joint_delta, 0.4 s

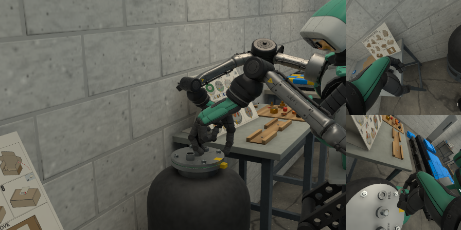R joints 114 13 -117 73 -64 111 4, 481 -108 110, 0 0 -100, -64 -76 0, 8, tips 18 30 107, 18 62 108, 6 45 63, -10 42 56, -22 42 51. L joints 136 114 -97 137 81 -90 31, 340 401 231, -1 -1 -100, -99 -17 1, 44, tips 15 -17 125, 24 -76 125, 6 -77 125, -10 -40 66, -22 -39 60. Torso joints 252. Base. Camera 93 1308 567, 35 -90 -26, -93 -35 -3

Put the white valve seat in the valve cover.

R501503500505500499501492t500506497i501493497m500500501r500499501l501499501 L501500501502501498501499t500500500r500500500l500500499 B507561506
